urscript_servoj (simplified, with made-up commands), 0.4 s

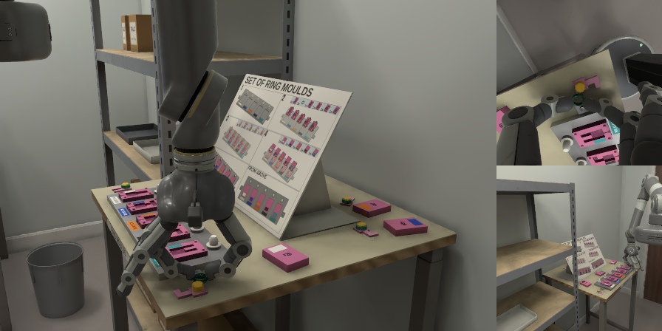R joints 62 62 19 127 71 -21 93, 320 -233 12, 0 0 -100, -90 43 0, 14, tips 0 -21 158, 30 108 169, 0 16 160, -30 108 169. Torso joints 982. Base. Camera 95 -827 376, 45 85 -28, 89 -46 0
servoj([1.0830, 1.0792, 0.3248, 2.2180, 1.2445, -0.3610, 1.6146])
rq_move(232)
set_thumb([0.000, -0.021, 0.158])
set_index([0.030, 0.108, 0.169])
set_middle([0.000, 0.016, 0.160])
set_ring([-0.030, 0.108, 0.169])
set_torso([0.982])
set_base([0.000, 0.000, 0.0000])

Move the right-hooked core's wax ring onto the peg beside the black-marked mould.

servoj([1.0712, 1.0494, 0.3160, 2.2321, 1.2679, -0.3409, 1.5931])
rq_move(255)
set_thumb([0.000, -0.018, 0.157])
set_index([0.030, 0.106, 0.170])
set_middle([0.000, 0.012, 0.159])
set_ring([-0.030, 0.105, 0.171])
